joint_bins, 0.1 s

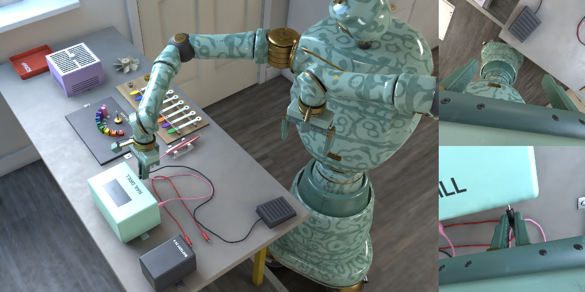R joints 97 68 -103 85 108 -82 65, 527 -481 49, 12 -6 -99, -39 -92 1, 10. L joints 139 6 -102 107 152 -88 118, 346 -37 266, 0 0 -100, 0 -100 0, 110. Torso joints 269. Base. Camera 1240 245 1188, -59 -37 -72, -52 85 0

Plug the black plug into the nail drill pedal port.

128 127 128 126 128 128 127 1 128 128 128 128 128 128 128 255 128 128 128 128
